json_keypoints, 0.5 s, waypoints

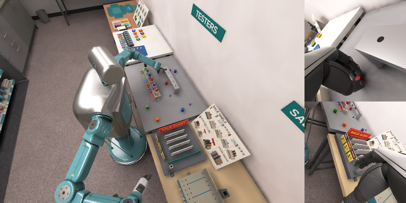R 280 -484 188, 0 0 -100, 51 86 0, 96, tips 15 -12 123, 21 106 124, 4 106 125. L 358 611 16, 0 6 -100, 1 -100 -6, 9, tips 15 -36 124, 24 -59 125, 7 -59 125. Base. Camera 355 -535 1114, -4 56 -83, 100 4 -2
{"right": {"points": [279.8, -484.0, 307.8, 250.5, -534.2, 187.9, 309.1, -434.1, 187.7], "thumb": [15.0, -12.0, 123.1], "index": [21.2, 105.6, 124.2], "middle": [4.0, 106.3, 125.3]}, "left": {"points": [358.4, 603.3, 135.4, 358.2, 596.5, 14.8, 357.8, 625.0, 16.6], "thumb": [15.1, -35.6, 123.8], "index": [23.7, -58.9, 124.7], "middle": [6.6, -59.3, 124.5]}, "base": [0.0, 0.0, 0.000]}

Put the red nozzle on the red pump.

{"right": {"points": [280.0, -484.0, 308.0, 250.6, -534.0, 188.0, 309.3, -434.0, 188.0]}, "left": {"points": [356.9, 604.2, 157.3, 356.3, 601.7, 36.9, 359.4, 621.5, 38.2], "thumb": [15.3, -38.9, 123.0], "index": [23.7, -55.9, 124.8], "middle": [5.7, -56.3, 124.1]}, "base": [0.1, 0.0, 0.000]}
